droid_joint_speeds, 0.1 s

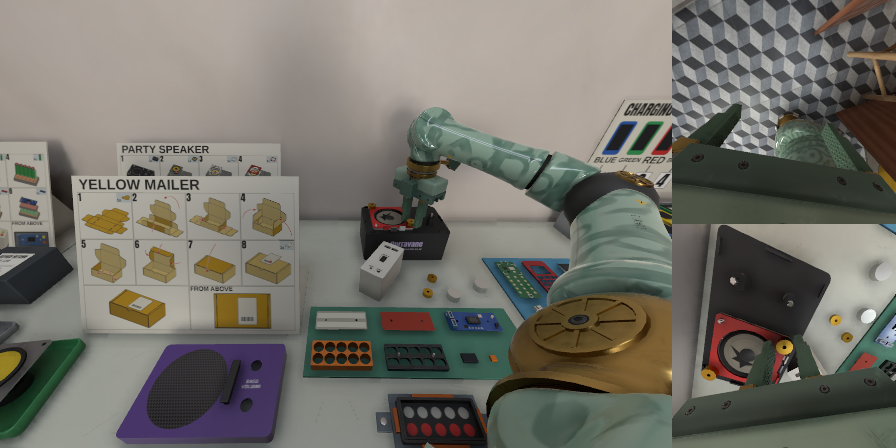R joints 54 89 -30 96 133 -124 149, 426 -553 935, 1 -1 -100, -99 15 -1, 28. L joints 47 66 -71 114 78 -81 84, 380 327 640, 0 -1 -100, 17 -99 0, 110. Torso joints 215. Base. Head -44 34. Camera 185 -62 1267, 60 -58 -56, -69 -72 0

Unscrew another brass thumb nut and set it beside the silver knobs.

[-0.01, 0.01, 0.01, 0.01, 0.01, 0.00, -0.33, 0.75, 0.00, 0.00, 0.00, 0.00, 0.00, 0.00, 0.00, 0.00, 0.000, 0.000, 0.000, 0.00, 0.00, 0.00]
